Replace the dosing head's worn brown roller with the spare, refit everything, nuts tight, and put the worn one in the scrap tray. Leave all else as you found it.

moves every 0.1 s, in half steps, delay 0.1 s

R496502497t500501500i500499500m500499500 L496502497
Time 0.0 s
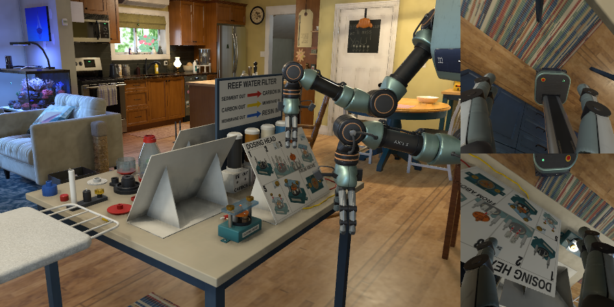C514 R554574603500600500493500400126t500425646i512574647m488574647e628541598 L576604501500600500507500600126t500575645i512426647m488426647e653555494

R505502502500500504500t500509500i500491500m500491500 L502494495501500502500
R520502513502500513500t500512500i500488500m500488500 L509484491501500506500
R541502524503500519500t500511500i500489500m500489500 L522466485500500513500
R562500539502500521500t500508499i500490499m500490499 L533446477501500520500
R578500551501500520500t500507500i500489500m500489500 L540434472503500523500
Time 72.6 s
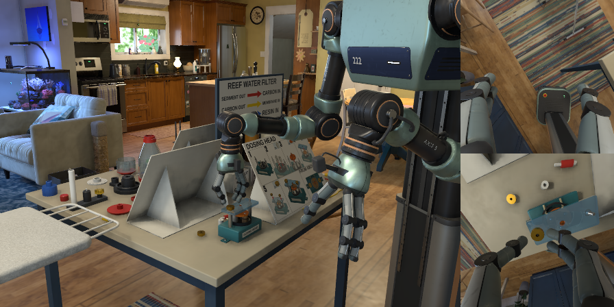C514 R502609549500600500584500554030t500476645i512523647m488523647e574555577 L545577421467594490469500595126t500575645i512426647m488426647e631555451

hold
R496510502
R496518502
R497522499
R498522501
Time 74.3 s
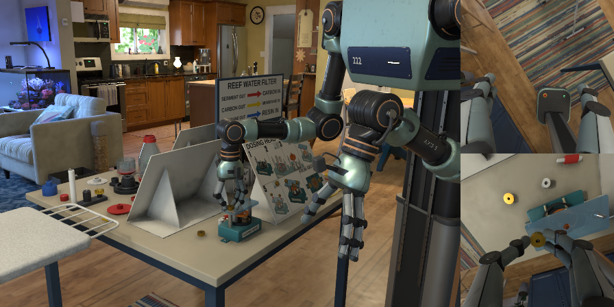C514 R502614549500600500584500554018t500480646i512515647m488516647e575555575 L545577421467594490469500595126t500575645i512426647m488426647e631555451

Rt500521491i500486494m500486494
Rt500532483i500477489m500478489
Rt500535480i500475487m500475488
R498504501500492500500i500474487m500475488
R499502503500474500500
R499502503500454500500
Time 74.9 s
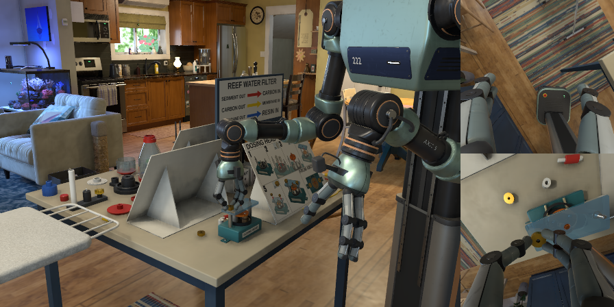C514 R502614548500600500583500556013t500484645i512514646m488514646e575555575 L545577421467594490469500595126t500575645i512426647m488426647e631555451

R497504504500436500500
R497502504500418500500
R497502504500400500500
R497504504500390500500
R497502504500386500500
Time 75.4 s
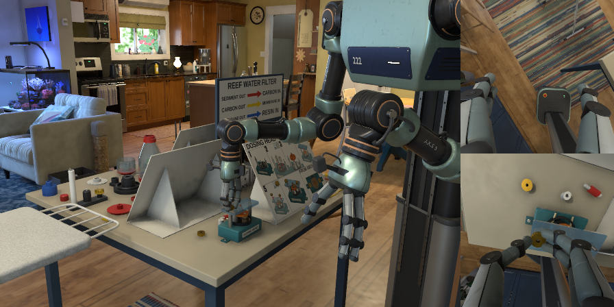C514 R502614548500600500531500595013t500484645i512514646m488514646e575555575 L545577421467594490469500595126t500575645i512426647m488426647e631555451

R495502503498386501500
R495502503498388501500
R495502503500388500500
R495502503500386500500
R494502501500384500500
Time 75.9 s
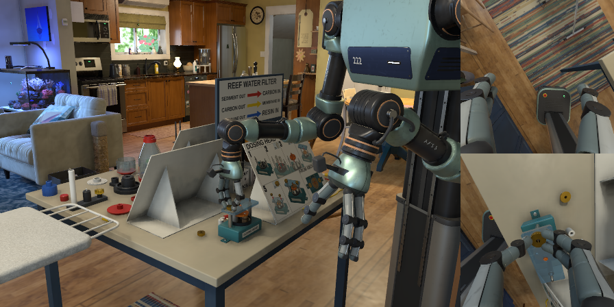C514 R502614549500600500432500573013t500484645i512514646m488514646e575555575 L545577421467594490469500595126t500575645i512426647m488426647e631555451

R494502501500386500500
R494502501498388501500
R494502501498386501500
R493502499500386500500
R495502498500384500500
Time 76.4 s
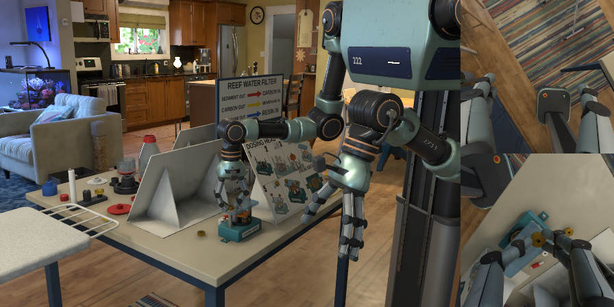C514 R502614549500600500403500475013t500484645i512514646m488514646e575555576 L545577421467594490469500595126t500575645i512426647m488426647e631555451

R495502498500384500500
R495502498500384500500
R496502497500386500500
R496502497500386500500
R496502497499386498500
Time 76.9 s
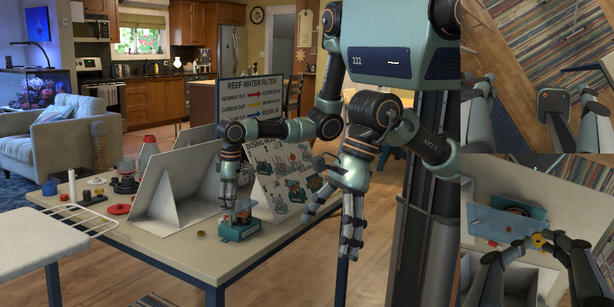C514 R502614549500600500475500403013t500484645i512514646m488514646e575555575 L545577421467594490469500595126t500575645i512426647m488426647e631555451

R496502497499386498500
R497502499498384501500
R499502498498386501500
R499502498500388500500
R499502498500384500500
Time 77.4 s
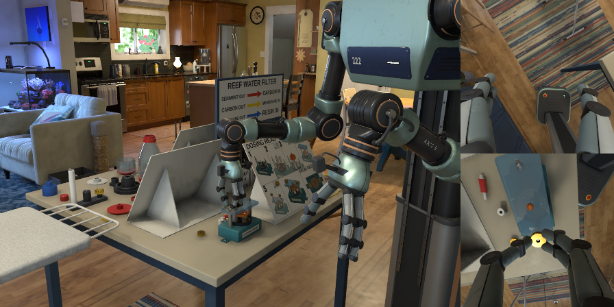C514 R502614549500600500580500440013t500484645i512514646m488514646e575555576 L545577421467594490469500595126t500575645i512426647m488426647e631555451

R500502500500388500500
R498502501500406500500
R498502501500448500500
Rt500532481i500473486
hold
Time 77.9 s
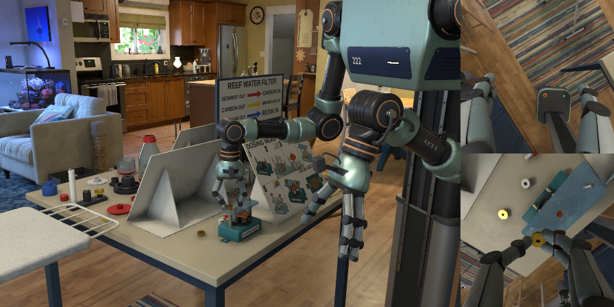C514 R502614549500600500599500512013t500484645i512514646m488514646e575555575 L545577421467594490469500595126t500575645i512426647m488426647e631555451

hold
R498502501500504500500t500521490i500483493m500485494
R499502503500514500500t500504499i500497499m500497499
R499502503500552500500t500499500i500501500m500501500
R498504501500590500500t500498500i500503500m500502500
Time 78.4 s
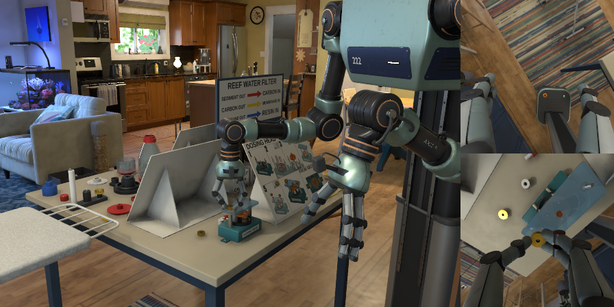C514 R502614549500600500600500508015t500483645i512515646m488514646e575555575 L545577421467594490469500595126t500575645i512426647m488426647e631555451

R498504501500608500500t500498500i500504500m500503500
R496504502499612498500t500496500i500507500m500505500
R496504502499610498500t500496499i500506500m500505500
R496504502500612500500t500496499i500504500m500504500
R498504501500612500500t500499500m500503500
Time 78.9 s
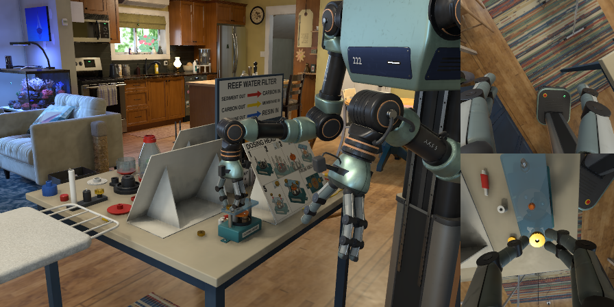C514 R502614549500600500563500422026t500477645i512521647m488520646e575555576 L545577421467594490469500595126t500575645i512426647m488426647e631555451

R498504501500614500500
R496504502500610500500
R496504502499610498500
R496504502499610498500
R496504502500610500500
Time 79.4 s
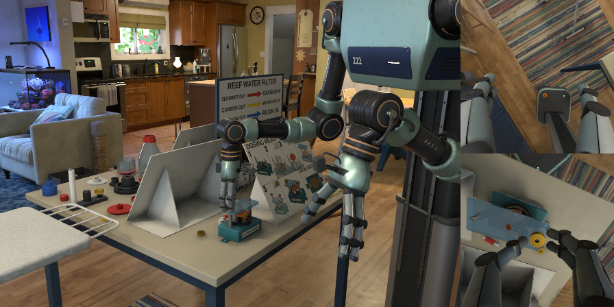C514 R502614549500600500454500411029t500476645i512523647m488522646e575555576 L545577421467594490469500595126t500575645i512426647m488426647e631555451

R498504501500610500500
R498504501500612500500
R498504501500612500500
R496504502500610500500
R496504502499612498500
